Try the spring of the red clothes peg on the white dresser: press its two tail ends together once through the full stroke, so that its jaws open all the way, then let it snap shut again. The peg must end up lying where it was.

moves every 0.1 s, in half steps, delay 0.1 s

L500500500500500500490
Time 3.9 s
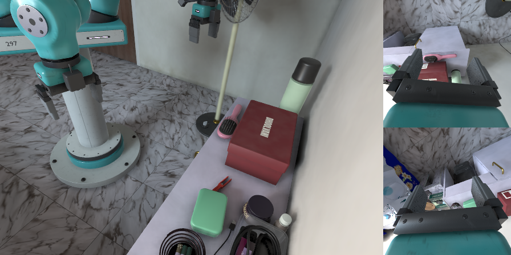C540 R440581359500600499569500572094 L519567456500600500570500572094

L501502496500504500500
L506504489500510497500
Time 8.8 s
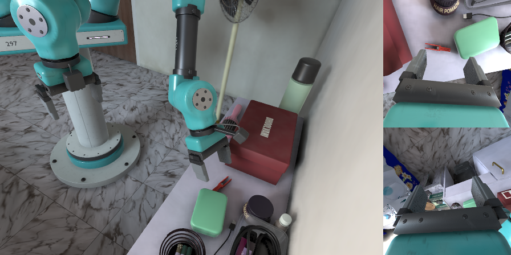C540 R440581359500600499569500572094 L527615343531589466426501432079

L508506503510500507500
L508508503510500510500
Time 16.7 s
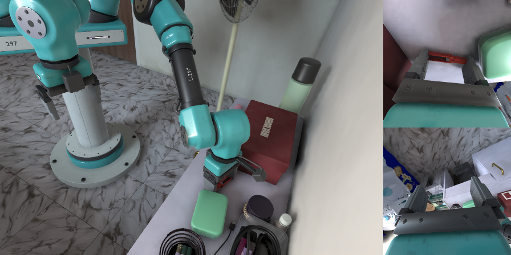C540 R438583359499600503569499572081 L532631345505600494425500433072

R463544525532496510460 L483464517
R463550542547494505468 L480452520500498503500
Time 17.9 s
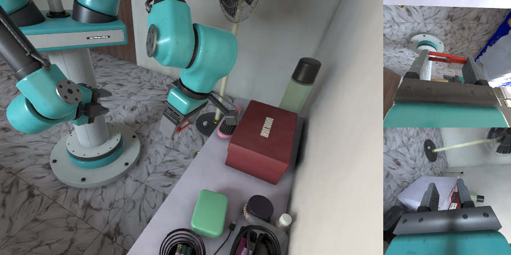C540 R449592386547529583510404527040 L495581353468594510443489419072

R560462472516528431500 L415406510511494531500
R553460460511532431500 L424416511510496527500
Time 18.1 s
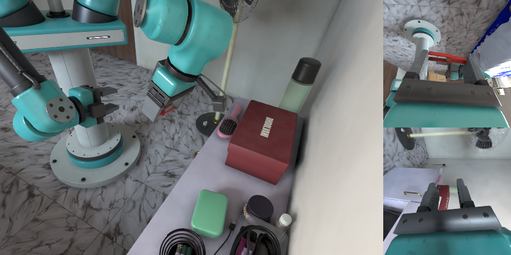C540 R456588383560510579487403521040 L485571355458590512446486417072

R546462452506536432500 L436434509508500523500
R540462444502540434500 L452458508505500517500
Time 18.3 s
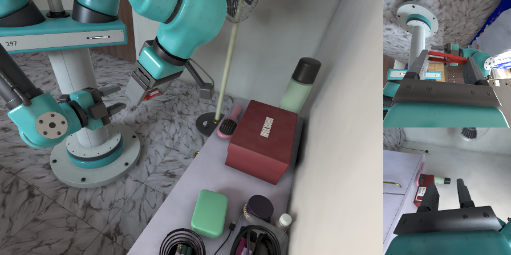C540 R461584378570491571466409522040 L478563356451586515448484416072

R530464437498544438500 L467482507504500510500
R520468435495546443500 L479500504
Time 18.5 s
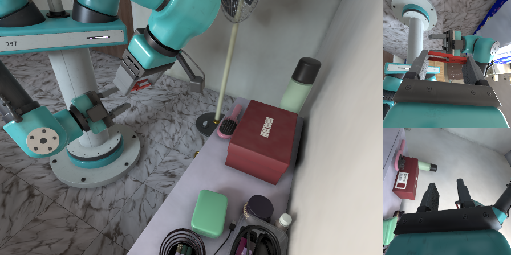C540 R465580372576474560449419530040 L475561357448584516448483416072

R513470436495542449500 L486510503
R510474451495536460500 L493510501
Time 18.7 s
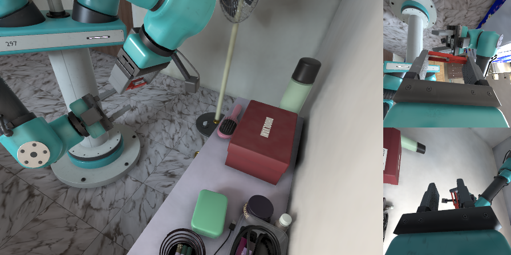C540 R466577365578460548440431541040 L473562357447583516448484416072

R510480465496528473500 L496506501
R513484485499516484500
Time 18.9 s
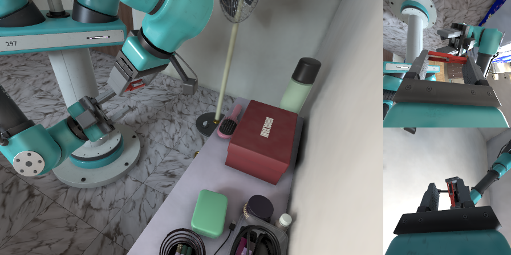C540 R467574361578453540438438549040 L472563357447583516448483416072

R516486499499506493500
R514490506500502497500
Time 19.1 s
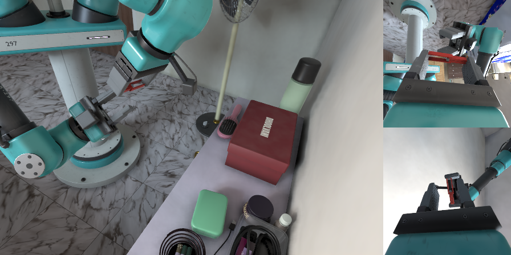C540 R469573361578451539437441550040 L472563357447583516448483416072

R510494504
hold
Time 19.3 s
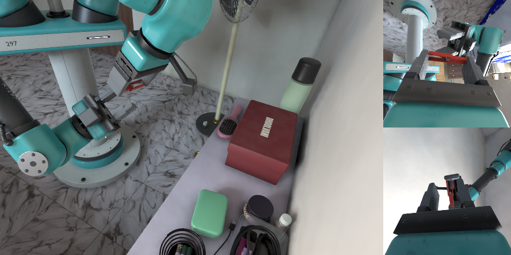C540 R470572361578450538437441551040 L472563357447583516448483416072

R501498501
hold
hold
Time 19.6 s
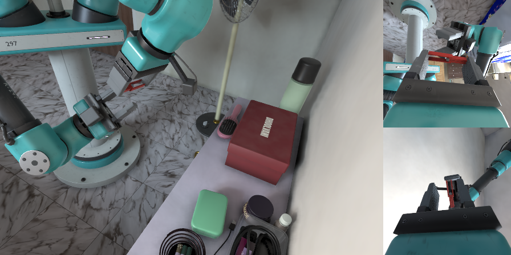C540 R470572361578450538437441550040 L472563357447583516448483416072

R511490506500500500485
R523482512
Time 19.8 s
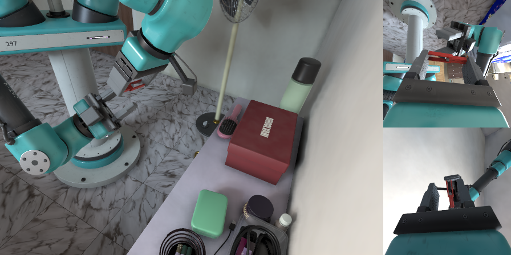C540 R471571362578450538437441550035 L472563357447583516448483416072

R527478513
R524482510
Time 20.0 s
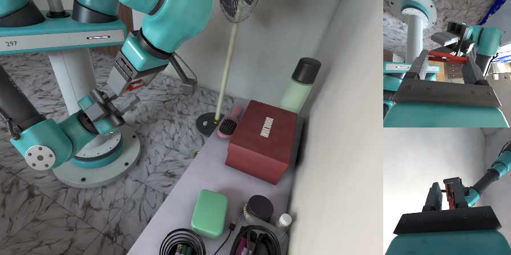C540 R474568363578450538437441550025 L472563357447583516448483416072

R517486509499500501500
R513488507
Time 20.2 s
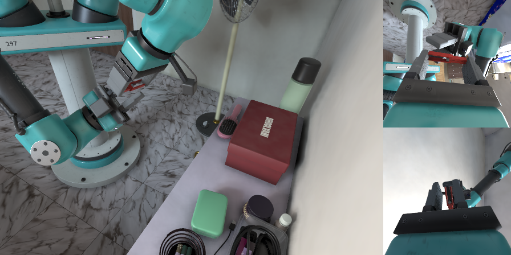C540 R476567364578450538437441550025 L472563357447583516448483416072

R508492503
R504498501
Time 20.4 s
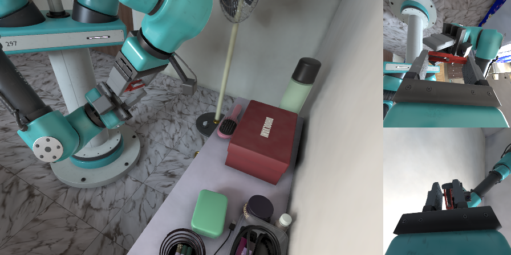C540 R477566365578451539437441551025 L472563357447583516448483416072

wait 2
R500500500500500500481
hold
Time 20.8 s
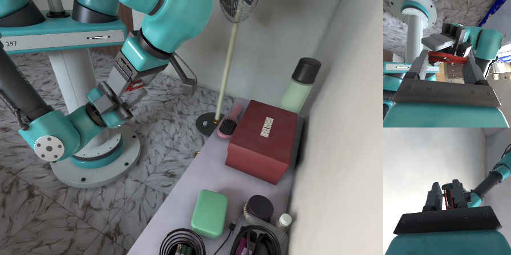C540 R478566365578451539437441551025 L472563357447583516448483416072

hold
hold
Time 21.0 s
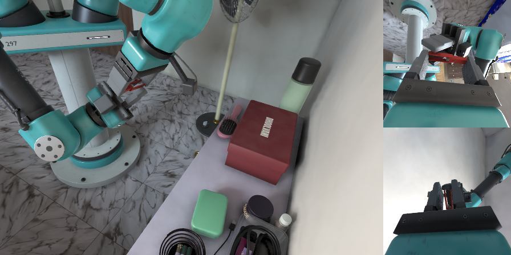C540 R478566365578451539438441551014 L472563357447583516448484416072

L501502499500500500509
hold
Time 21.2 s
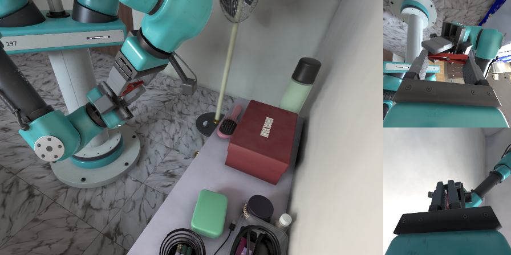C540 R478566365578451539438440551009 L472563357447583516448484416072

hold
R499500501500500500497
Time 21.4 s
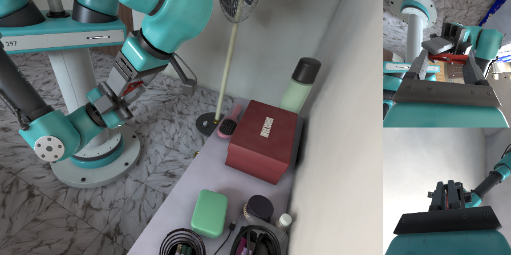C540 R478566365578451539438440550009 L472563357447583516448484416073

R500500500500500500497
R499500499 L500500500
R499500499499502499497
R500500500499502499497
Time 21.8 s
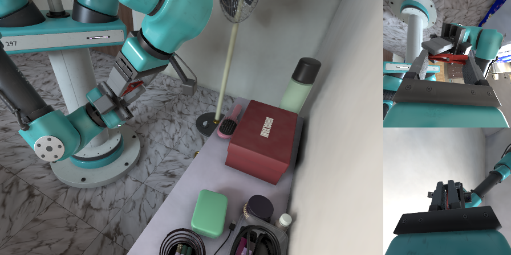C540 R478566365578451538438441551009 L472563357447583516448483416072

R500500500500500500497
R500500500500500500497
hold
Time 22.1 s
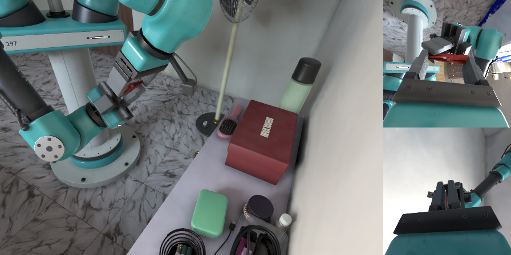C540 R478566365578451538437441551009 L472563357447583516448483416073

R500500500500500500497
R500500500500500500519
hold
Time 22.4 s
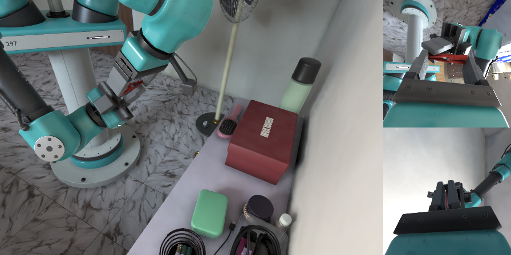C540 R478566365578451538437441551015 L472563357447583516448483416072

hold
hold
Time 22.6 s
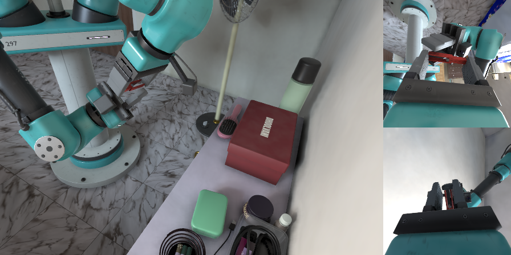C540 R478566365578451538437441551028 L472563357447583516448484416072

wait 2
R493504496
R485510493
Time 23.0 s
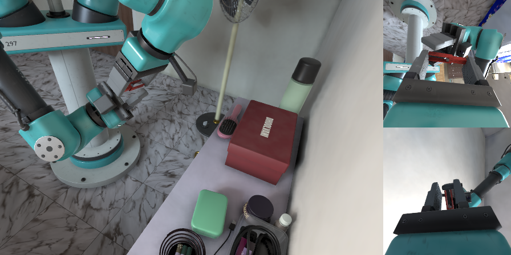C540 R477566365578451538437441551028 L472563357447583516448484416072

R473516487 L504494499
R463522483 L509490497
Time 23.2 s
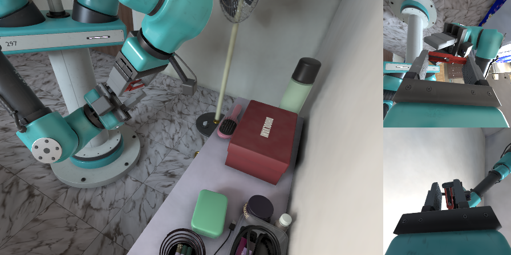C540 R476567364578451538438441551028 L472563357447583516448484416072

R454522481 L514488494
R452520483 L520492495499500499500
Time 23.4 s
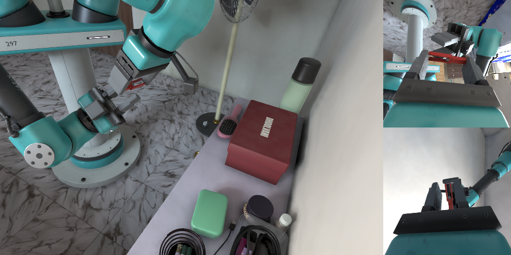C540 R471570361578451538438441551028 L474562357447583516448484416072

R459512487 L530514493496500493500
R466504491 L544540491496500487500
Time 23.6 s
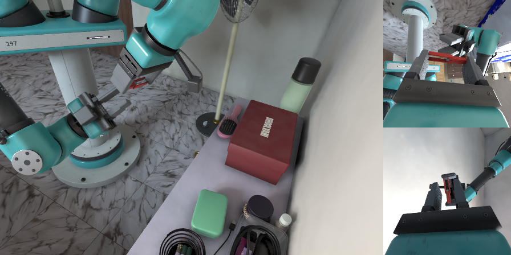C540 R465572360578451538438441551028 L476561356448584516448483416072

R469500494 L561566491495502480500
R469500494 L576584489490502473500
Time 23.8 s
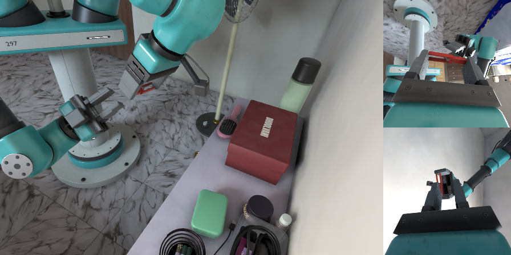C540 R463572359578451538438441551028 L480565355451586515447485416072

R473500495 L584596488489504472500
R476500496 L589600488488506470500
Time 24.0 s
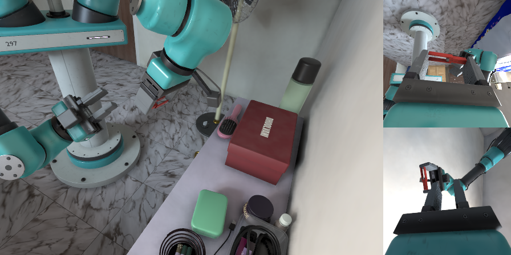C540 R458572358578451538438441551028 L491577354462592512444488418072

R480500497 L592602491486510469500
R487500498 L593604492485512467500
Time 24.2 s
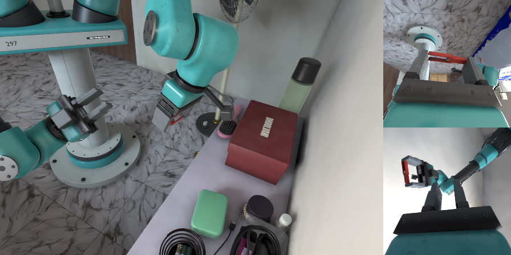C540 R456572358578451538438441551028 L500588353473596509441490420072

L592606491485514467500
L586604488486516469500
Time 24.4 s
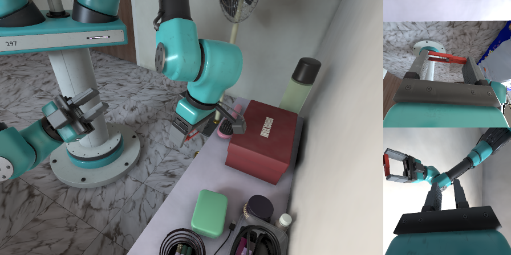C540 R455572358578451538438441551028 L511599352484599504436493423072

L579602487485516473500
L567592488487514479500
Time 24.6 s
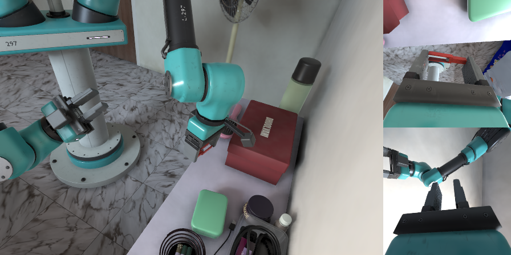C540 R455572358578451538438441551028 L520611350495600500431497428072

L551578486490512484500
L536560485493508490500
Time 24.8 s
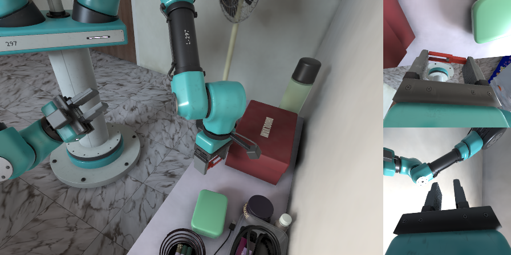C540 R455572358578451538438441551028 L527620349502600496427499432072

L521544485
L514536486
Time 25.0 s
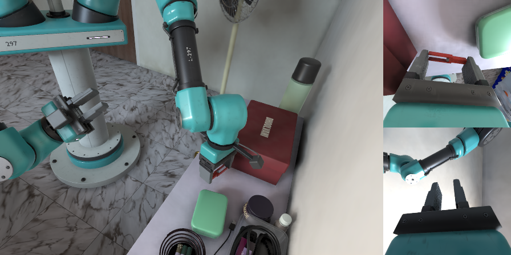C540 R455572358578451538438441551028 L530626347504600494425499434072

L510526487
L509522492
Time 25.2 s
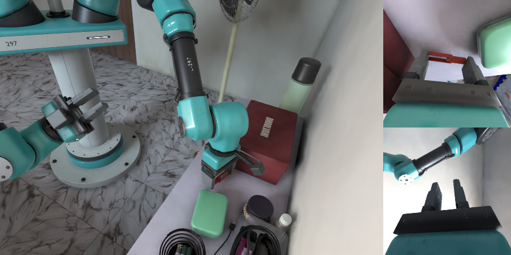C540 R455572358578451538438441551028 L531630346504600494425499434072

L507514493
L504508496
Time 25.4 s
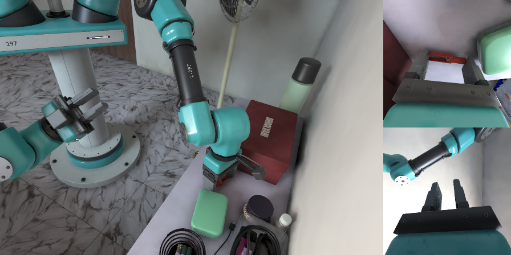C540 R455572358578451538437441551028 L532632345504600494425499434072

hold
hold
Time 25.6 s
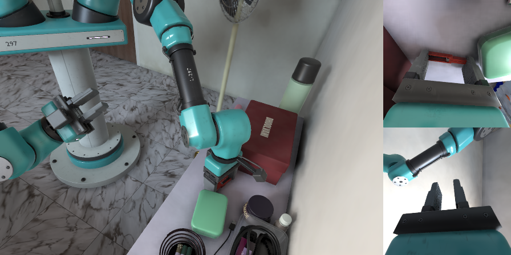C540 R455572358578451538437441551028 L532632345505600494425499434072

hold
L499500499500500500510
L499500499500500500506
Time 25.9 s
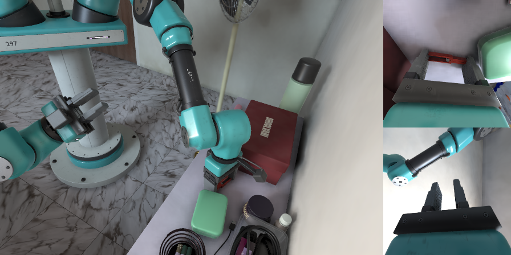C540 R455572358578451538437441551028 L532632345505600494425499434072

L500500500
hold
